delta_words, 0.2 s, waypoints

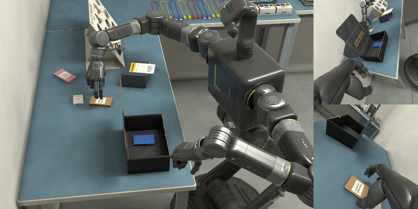R -230 1106 1416, 0 100 1, -8 1 -100, 72, tips 15 3 124, 24 90 126, 6 90 125, -10 40 66, -21 39 60. L 112 1008 886, 1 100 0, 79 -1 -61, 30, tips 15 -24 124, 24 -70 125, 6 -69 125, -10 -40 66, -22 -40 59. Base. Camera 1175, 1 64 77, 100 -1 0

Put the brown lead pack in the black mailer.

R left 4 down 53 near 4 cw 1 close 1i500500500m500500500r500500499l500500500 L left 1 open 1t500500500m500500500r500500501l500500500 B499500500
